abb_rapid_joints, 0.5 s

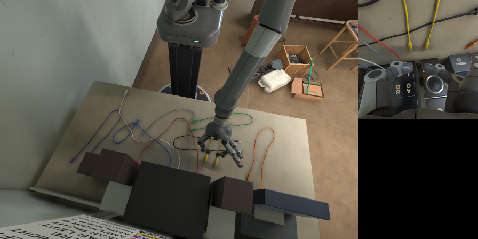R joints -67 62 -35 115 -4 -19 -11, 594 270 82, 59 3 -80, 13 98 13, 22, tips 0 -24 158, 30 124 157, 0 22 160, -30 125 157. Torso joints 897. Base. Camera 817 158 863, -42 -10 -90, -22 98 0
MoveAbsJ [-67.1,62.3,-35.3,114.8,-4.1,-19.2,-10.6], vmax, fine, tool0;
g_MoveTo 22.2;
Set_thumb [0.0,-23.6,158.0];
Set_index [30.3,124.5,156.6];
Set_middle [0.0,21.9,160.3];
Set_ring [-30.3,124.7,156.7];
Set_torso [897.5];
Set_base [0.0,0.0,0.0];

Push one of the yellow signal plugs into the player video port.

MoveAbsJ [-65.7,64.0,-34.6,115.0,-3.5,-20.5,-10.0], vmax, fine, tool0;
g_MoveTo 22.4;
Set_thumb [0.0,-24.3,158.4];
Set_middle [0.0,22.4,160.4];
Set_ring [-30.3,125.4,156.9];
Set_base [0.2,0.0,0.0];
